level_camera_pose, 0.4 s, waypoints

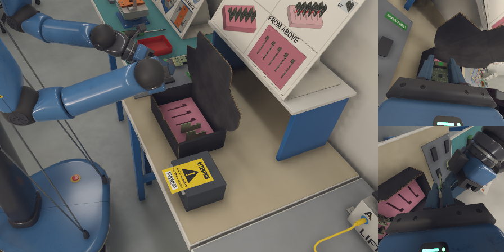R -74 645 820, -1 64 77, -28 -74 61, 12. L -37 663 876, 88 47 -6, 30 -67 -68, 37. Base. Camera 794, 3 72 69, 100 -4 0
R481661455499564577472426561012 L491666469588547494530433432037 B500500500

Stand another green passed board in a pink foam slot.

R481662456499564577472426561000 L491666469588547493530433432028
